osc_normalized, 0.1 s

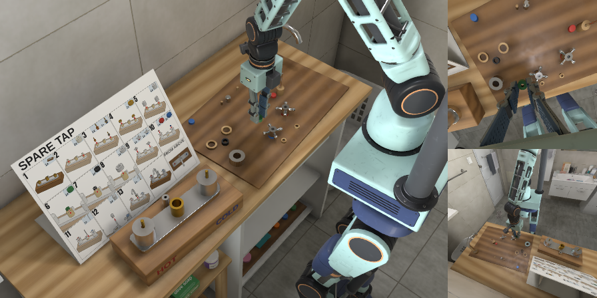R 378 36 128, 0 0 -100, -14 -99 0, 19. Base. Camera -144 858 1126, 40 -51 -76, -79 -61 -1

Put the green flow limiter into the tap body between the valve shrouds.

[0.017, 0.143, 0.028, 0.000, 0.000, 0.000, 0.85, 0.000, 0.000, 0.000]
